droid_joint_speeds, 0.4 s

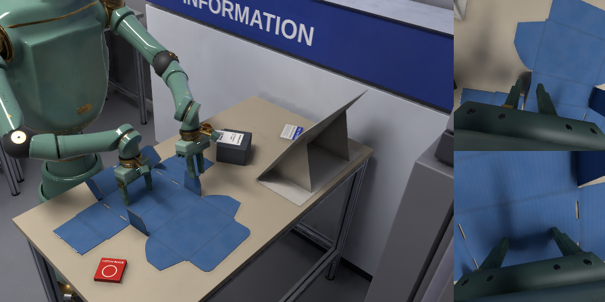R joints 55 20 -73 83 76 -99 91, 490 -91 16, 13 0 -99, -3 -100 0, 88. L joints 69 3 -65 49 75 -88 65, 626 47 88, 24 -9 -97, -5 -100 8, 30. Torso joints 352. Base. Camera 1317 -807 961, -46 67 -58, 81 58 3

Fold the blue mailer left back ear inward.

[0.00, 0.00, 0.00, 0.00, 0.00, 0.00, 0.00, 0.20, -0.01, -0.15, 0.00, -0.39, -0.09, 0.29, -0.33, 0.73, 0.000, 0.000, 0.000, 0.000]
